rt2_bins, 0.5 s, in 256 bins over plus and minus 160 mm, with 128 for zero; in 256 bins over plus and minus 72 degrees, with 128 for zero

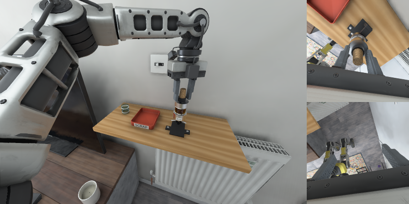R 341 -390 1299, 0 0 -100, 0 -100 0, 110. L 467 110 1114, 0 0 -100, 64 -77 0, 39. Base. Head 28 28. Camera 120 43 1270, 78 42 -47, 47 -88 0

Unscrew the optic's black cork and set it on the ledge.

0 128 128 128 128 128 128 0 128 128 128 128 128 26 164 128 128 128 128 128
